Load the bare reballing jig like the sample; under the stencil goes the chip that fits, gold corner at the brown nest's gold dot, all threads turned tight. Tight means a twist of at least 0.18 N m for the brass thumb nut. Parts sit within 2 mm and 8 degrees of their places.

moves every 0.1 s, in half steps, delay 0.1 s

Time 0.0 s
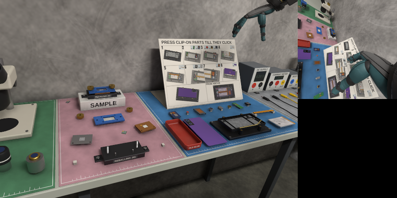C525 R593522447500600500412500547080t513490603i518589604m503590605e639483362

hold
B502503499
B505509496
B511519492
B517530488
R494500498 B524539484
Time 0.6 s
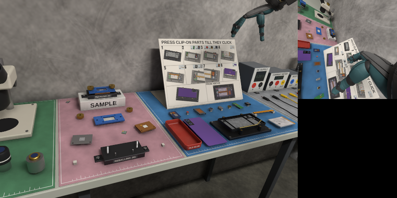C525 R591522445500600500413500549080t513490603i518589604m503590605e636483360

B528547480
B532553477
B535557476
B537560475
B537562474
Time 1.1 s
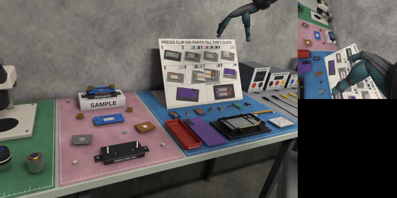C525 R570522434500600500417500556080t513490603i518589604m503590605e608483345

B537562474
B536559475
B534555476
B530549479
B525542482
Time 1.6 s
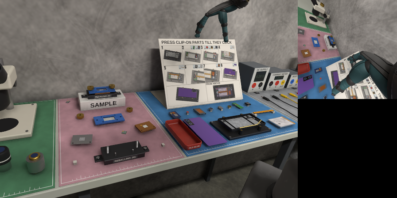C525 R551522425500600500422500562080t513490603i518589604m503590605e584483334

B520534486
B515525489
B509515494
hold
hold
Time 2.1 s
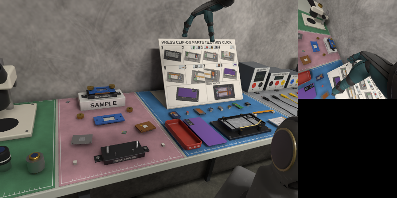C525 R540522421500600500424500565080t513490603i518589604m503590605e568483329

hold
hold
hold
hold
Ri499500500m500489500
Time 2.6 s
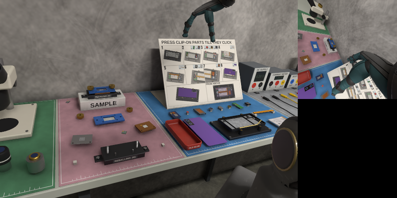C525 R541522421500600500424500565080t513490603i518589604m503590605e568483328

Ri497500500m500467492
Ri496500500m501453473
Ri496500500m502462461
Rm502481467
Rm501495483
